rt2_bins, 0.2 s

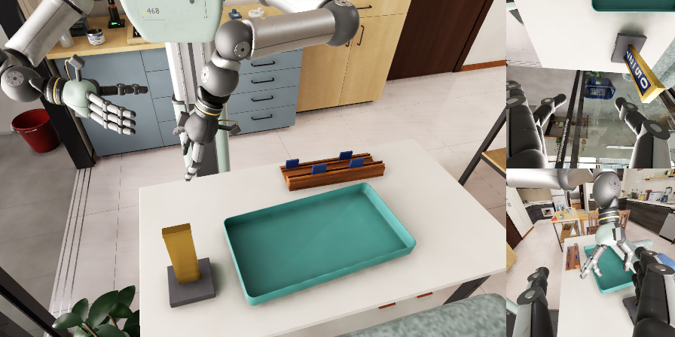R 486 -44 440, -5 96 -26, 100 6 2, 126, tips 0 -75 145, 23 74 147, 0 74 147, -23 74 147. L 550 69 318, 10 -41 -91, 97 24 0, 74, tips 0 47 145, 23 -101 131, 0 -45 146, -23 -103 129. Camera 1131 227 843, -73 1 -69, 1 100 0

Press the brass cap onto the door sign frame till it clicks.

1 128 128 128 128 128 128 0 128 128 128 128 128 128 128 128 128 128 128 128 128 128 128 128 128 128 103 128 128 128 128 128 128 128 128 128 128 128 128
